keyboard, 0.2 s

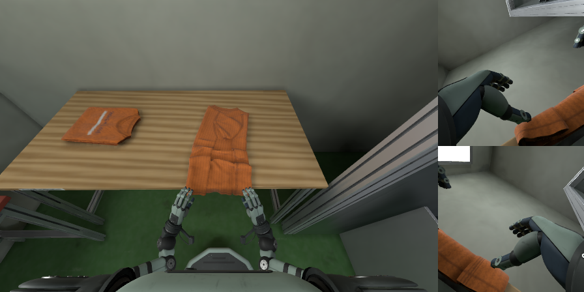R 104 646 247, -42 5 91, -2 -100 4, 70, tips 12 -2 104, 18 81 105, 3 81 105, -10 81 102. L -112 644 246, 47 3 88, 0 100 -4, 70, tips 12 2 104, 17 -81 106, 3 -80 106, -11 -81 103. Base. Head 0 52. Camera 689, 0 79 62, 100 0 0

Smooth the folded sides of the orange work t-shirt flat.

R> f16 x1 L> f16
